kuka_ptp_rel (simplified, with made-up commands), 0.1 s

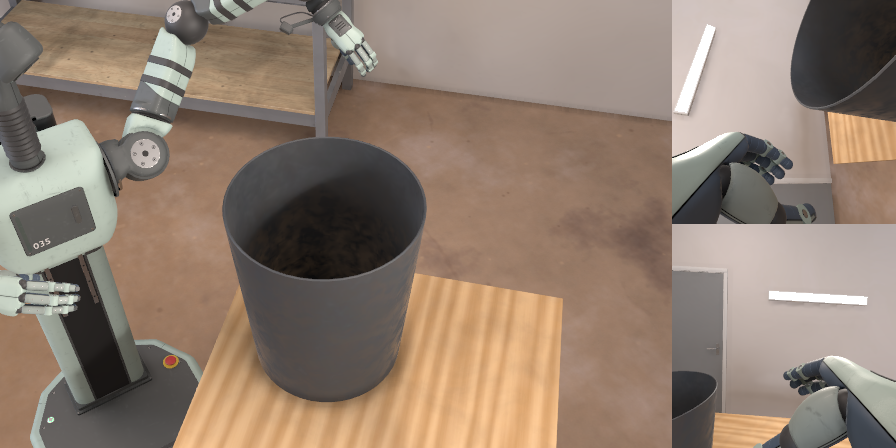R joints 145 48 63 94 12 -36 -7, 488 -60 642, -15 79 -59, 86 40 32, 81, tips 13 -10 103, 18 89 104, 3 90 105, -11 90 102. L joints 42 143 142 68 64 -46 -124, 166 689 562, 8 39 -92, -100 -2 -10, 39, tips 13 -14 104, 18 -66 105, 3 -66 105, -11 -69 102. Torso joints 747. Camera 1346 -90 1552, -59 36 -72, 53 85 -1

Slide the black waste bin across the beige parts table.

L: PTP_REL {A1 -0.29, A2 -0.11, A3 -0.21, A4 -0.53, A5 -0.17, A6 -0.30, A7 -0.24}
L: GRIP(40.4)
